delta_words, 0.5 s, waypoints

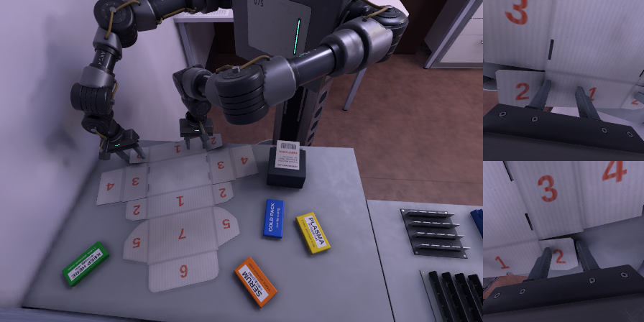R -431 683 501, 10 99 3, -98 10 -19, 48. L -205 680 547, -20 98 -4, -96 -21 -19, 48. Base. Camera 701, -4 82 57, 100 5 0

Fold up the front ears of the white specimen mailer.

R right 12 up 8 away 3 tipaway 0 close 1 L down 3 tipaway 0 B500500500
